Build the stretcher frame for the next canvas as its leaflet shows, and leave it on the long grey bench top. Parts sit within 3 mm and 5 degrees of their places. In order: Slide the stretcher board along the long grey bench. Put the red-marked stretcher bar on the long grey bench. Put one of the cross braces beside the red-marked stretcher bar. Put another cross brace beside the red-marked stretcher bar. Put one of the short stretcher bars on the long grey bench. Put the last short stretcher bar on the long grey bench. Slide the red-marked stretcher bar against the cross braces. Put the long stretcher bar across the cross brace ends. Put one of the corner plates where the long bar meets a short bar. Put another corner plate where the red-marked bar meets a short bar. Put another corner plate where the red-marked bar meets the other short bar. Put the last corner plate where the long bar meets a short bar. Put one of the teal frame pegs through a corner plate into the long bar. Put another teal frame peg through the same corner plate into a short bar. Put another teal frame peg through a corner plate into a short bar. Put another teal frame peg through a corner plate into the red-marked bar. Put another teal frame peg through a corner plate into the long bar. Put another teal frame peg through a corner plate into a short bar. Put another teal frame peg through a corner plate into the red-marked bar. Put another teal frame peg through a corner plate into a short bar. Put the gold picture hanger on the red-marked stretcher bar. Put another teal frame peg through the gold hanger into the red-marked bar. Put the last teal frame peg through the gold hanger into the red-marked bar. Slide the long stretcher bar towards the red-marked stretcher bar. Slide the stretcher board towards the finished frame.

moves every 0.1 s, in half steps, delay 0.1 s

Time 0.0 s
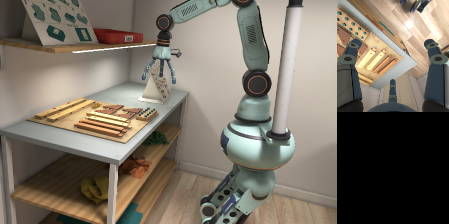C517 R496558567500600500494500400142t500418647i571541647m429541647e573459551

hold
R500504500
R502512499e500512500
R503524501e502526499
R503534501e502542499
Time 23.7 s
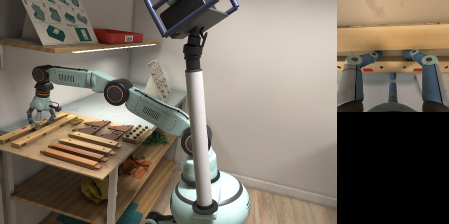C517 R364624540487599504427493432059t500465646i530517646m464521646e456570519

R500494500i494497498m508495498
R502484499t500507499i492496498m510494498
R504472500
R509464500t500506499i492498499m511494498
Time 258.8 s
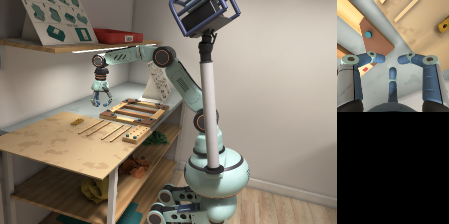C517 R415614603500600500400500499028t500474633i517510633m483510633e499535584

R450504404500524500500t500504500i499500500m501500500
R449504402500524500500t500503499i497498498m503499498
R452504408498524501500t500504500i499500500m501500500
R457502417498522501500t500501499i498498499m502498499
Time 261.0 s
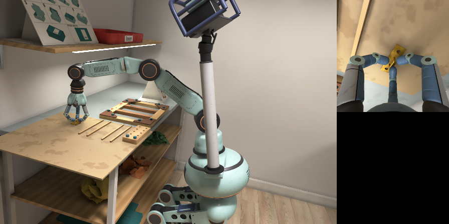C517 R397625568500600500404500529020t500482633i515509633m485509633e483551570

R500500500t500505500i495497500m504497500
hold
Rt500505500i495497500m504497500
Rt500505500i495497500m505497500
Rt500505500i495497500
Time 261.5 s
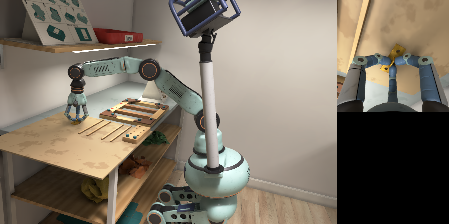C517 R397625568500600500404500529010t500487633i511506633m488507633e483551570

Rt500501499i499499499m501499499
Rt500502497i497497496m503498497
hold
Rt500504498i496497498m504497498
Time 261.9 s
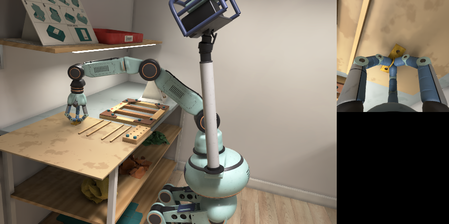C517 R397625568500600500404500529006t500489633i508506633m491506633e483551570

R500492500i497498499m502498499
R500484500i498498499
R500472500
R501464502i498497498m502498498
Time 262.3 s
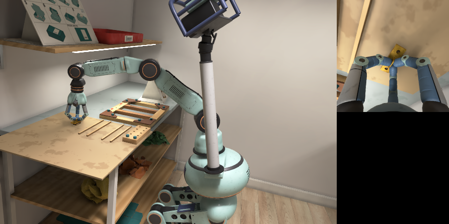C517 R397623568500600500404500529003t500489633i507505632m492506632e483551570

R506464515
R515470533
R528482558
R536490578
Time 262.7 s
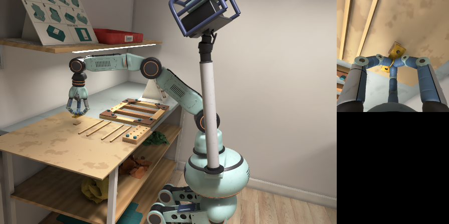C517 R399616571500600500404500529003t500489633i507505632m492506632e485548572

R541496591
R544498597
R545496599500498500500
R545496599
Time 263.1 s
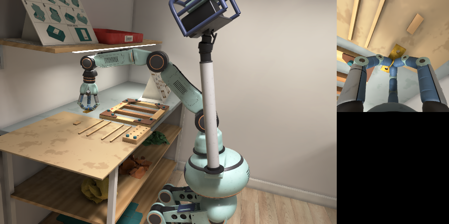C517 R407615590500600500404500529003t500489633i507505632m493506632e492540579

R544496597
R544496597
R544496597
R544500597
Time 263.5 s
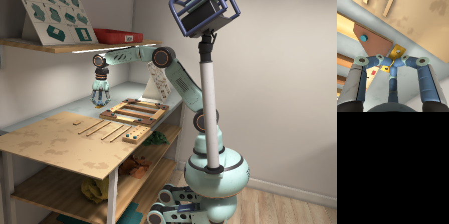C517 R417614611500600500404500528003t500489633i507505632m493506632e499536587

R544500597502498499500
R544498597
R543500591
R540504585
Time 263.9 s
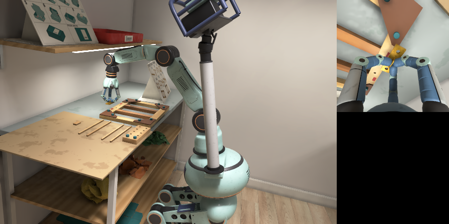C517 R427614632500600500404500527003t500489633i507505632m493506632e502535594

R531512567500498500500
R522520547
R510522524
R504518507
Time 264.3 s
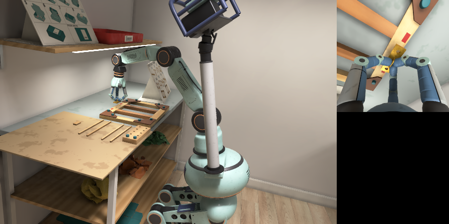C517 R434617647500600499403500526003t500489633i507505632m493506632e504536600

R500514500
R499508498
R499504498
hold
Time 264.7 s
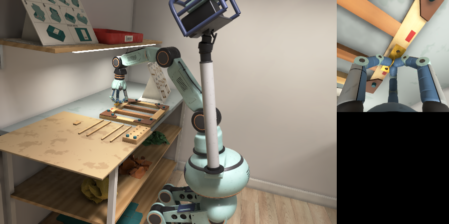C517 R434620648500600500403500526003t500489633i507505632m493506632e503537600

hold
R500500500
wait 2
R500512500500502500500
R500522500
R500520500
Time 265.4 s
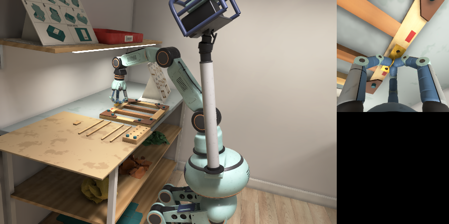C517 R434621648500600500404500527003t500489633i507505632m493506632e503537600

R500512500
hold
hold
hold
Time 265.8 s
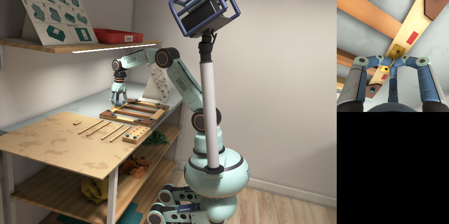C517 R434624648500600500404500527003t500489633i507505632m493506632e502538601

R502500499500498500500
R501498497500496500500t500504497m501497499
R501500497
R502500499500498500500
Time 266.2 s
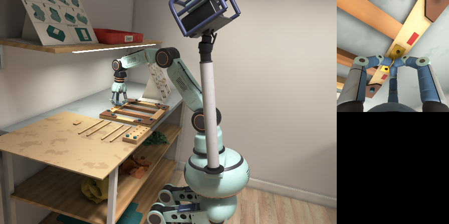C517 R435624648500600500403500525003t500489633i507505632m492505632e503538601

R500500500
hold
Rt500503498m502498498
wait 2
R498500501
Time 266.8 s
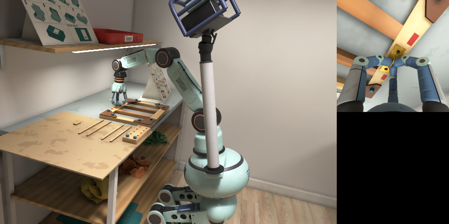C517 R435624648500600500403500525003t500489633i507505632m493505632e503538600

R497500504500502500500
hold
hold
hold
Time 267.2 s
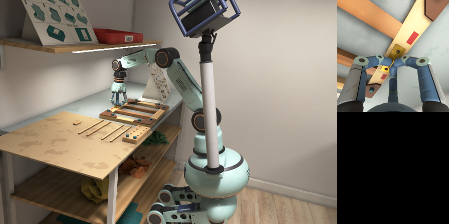C517 R434624648500600500403500525004t500489633i507506632m493506632e502538601

Rt500502499i499499499m501499499
Rt500499500i499500500m501500500
Rt500498500i502501500m498501500
Rt500496500i504502500m496502500
Rt500493500i508504500m493503500
Rt500495499i507503500
hold
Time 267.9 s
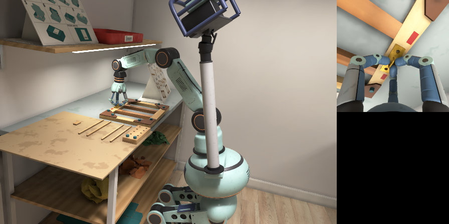C517 R434624648500600500403500525015t500483633i512508632m488508632e502538601

Rm498501501
R500496500i501500500
R500488500
R500476500m499500500
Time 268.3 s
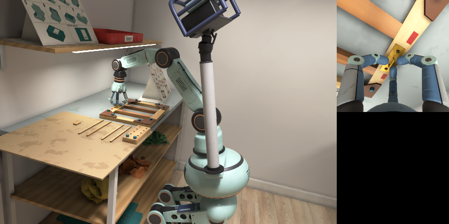C517 R434623648500600500403500525020t500482632i515509632m485509633e502538601

R500464500
R500466500
R500482500
hold
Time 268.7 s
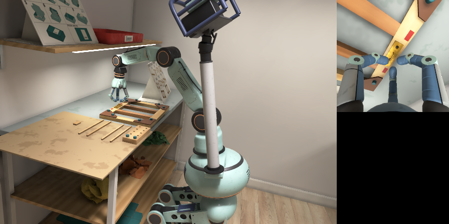C517 R434617648500600500403500525020t500481632i515509632m484509633e504537600

hold
hold
Rt500498503i502501503m498501503
Rt500485511i514508511m486508511
Rt500462517i534519517m466519517
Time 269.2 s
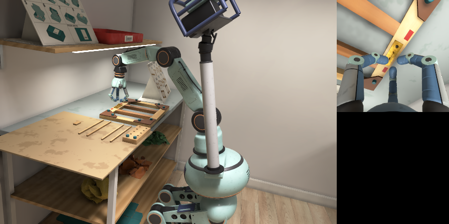C517 R434617648500600500403500526024t500480634i517510634m483510635e504537600

Rt500447511i547527511m453527511
Rt500459503i541523502m460523502
Rt500474497
hold
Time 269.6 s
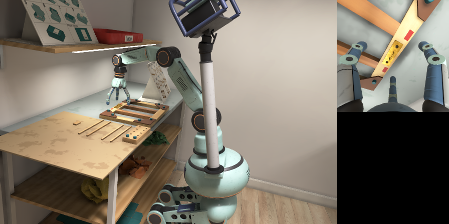C517 R434617648500600500403500526135t500426649i566538649m435538649e504537600

hold
hold
R503490492t500512500i490494500m509495500
R505482479500498500500t500513500
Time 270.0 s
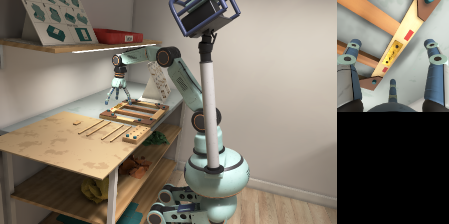C517 R434617648500600500403500526142t500419647i570540647m430540647e504537600

R513480455501494502500t500511499i491495499m508495499
R519482433500492500500t500506499i492496499m508495499
R524484416500490500500t500505500i491495500m509495500
R528490402500488500500t500505500i490494500m510495500
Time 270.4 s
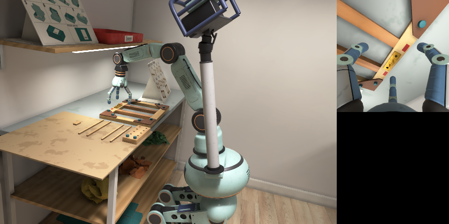C517 R437613637500600500402500521116t500434647i557533647m443533647e508531594

R530492397500488500500t500506500i490494500m510494500
R530492397499488498500t500507500i490494500m509494500
R528492398497488499500t500508500i490494500m510494500
R528492398497488499500t500508500i490494500m510494500
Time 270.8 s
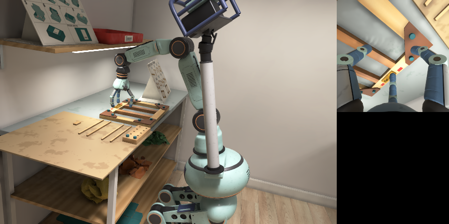C517 R444611615500600501401500512092t500441647i544525647m455526647e518522583

R530492397499488498500t500508500i490494500m510494500
R530492397499488498500t500508500i489494500m511494500
R530492397497488499500t500510500i489494500m511494500
R530492397498486501500t500512500i489494500m511494500
